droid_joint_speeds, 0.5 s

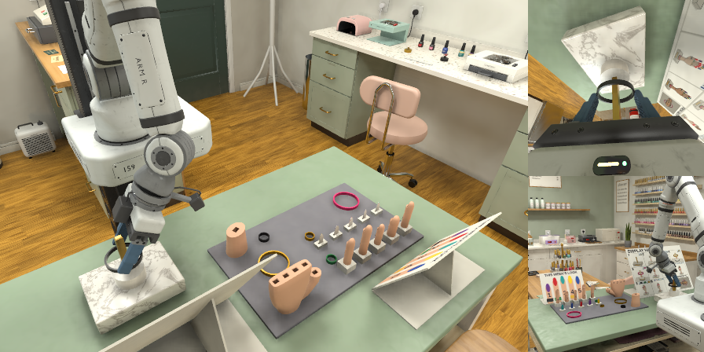R joints 5 32 128 -56 39 -34, 444 -151 969, -10 -52 -85, 98 -19 0, 66. Torso joints 601. Base. Camera 975 -215 1478, -66 48 -58, 59 81 0

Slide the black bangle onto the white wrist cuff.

[0.00, 0.09, -0.01, -0.07, -0.04, 0.09, 0.49, 0.000, 0.000, 0.000, 0.000]
